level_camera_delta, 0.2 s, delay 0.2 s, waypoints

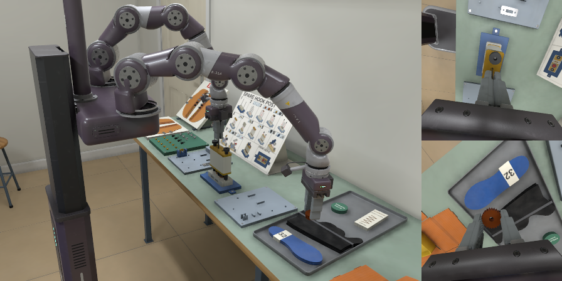R 302 609 998, 0 100 0, -14 -1 99, 34. L 34 539 1447, 0 100 1, 88 -1 48, 4. Base. Camera 742, 0 36 93, 100 -1 0

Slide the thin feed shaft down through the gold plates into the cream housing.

R500500500500500500466 L501510500499500500496 B500500500
